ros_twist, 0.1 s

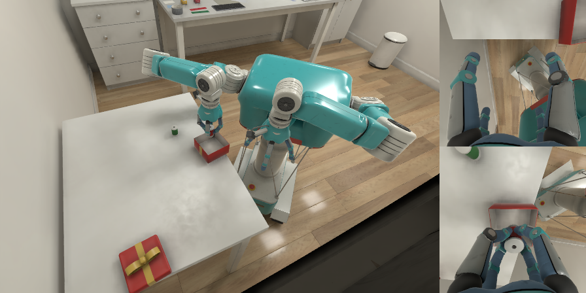R 367 -262 840, 0 -1 -100, -20 98 -1, 11, tips 0 -9 123, 12 0 123, 0 16 123, -13 0 123. L 418 -36 888, 0 0 -100, 0 -100 0, 126, tips 0 73 123, 73 0 123, 0 -73 123, -73 0 123. Camera 903 -53 1432, -62 -19 -77, -35 94 5

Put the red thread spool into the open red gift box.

right_twist: {linear: {x: 0.019, y: 0.040, z: -0.062}, angular: {x: 0.00, y: 0.00, z: 0.00}}
right_gripper: {position: 0.000}
right_thumb: {thumb_x: 0.000, thumb_y: 0.000, thumb_z: 0.000}
right_index: {index_x: 0.000, index_y: 0.000, index_z: 0.000}
right_middle: {middle_x: 0.000, middle_y: 0.000, middle_z: 0.000}
right_ring: {ring_x: 0.000, ring_y: 0.000, ring_z: 0.000}
left_twist: {linear: {x: 0.000, y: 0.000, z: 0.000}, angular: {x: 0.00, y: 0.00, z: 0.00}}
left_gripper: {position: 0.126}
left_thumb: {thumb_x: 0.000, thumb_y: 0.000, thumb_z: 0.000}
left_index: {index_x: 0.000, index_y: 0.000, index_z: 0.000}
left_middle: {middle_x: 0.000, middle_y: 0.000, middle_z: 0.000}
left_ring: {ring_x: 0.000, ring_y: 0.000, ring_z: 0.000}
